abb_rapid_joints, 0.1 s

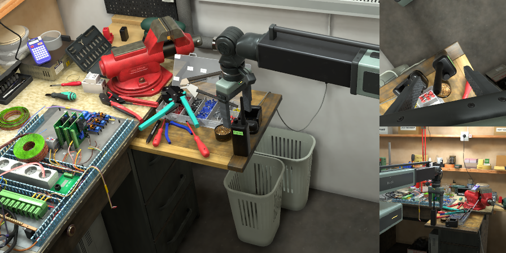R joints -83 235 0 -90 11, 144 750 141, 0 0 -100, -95 31 0, 85. Torso joints 641. Camera -1149 160 1255, 67 40 -62, 41 -90 -12
MoveAbsJ [-82.9,235.4,0.0,-90.0,10.9], vmax, fine, tool0;
g_MoveTo 85.0;
Set_torso [640.7];

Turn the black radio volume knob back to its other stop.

Set_torso [636.2];
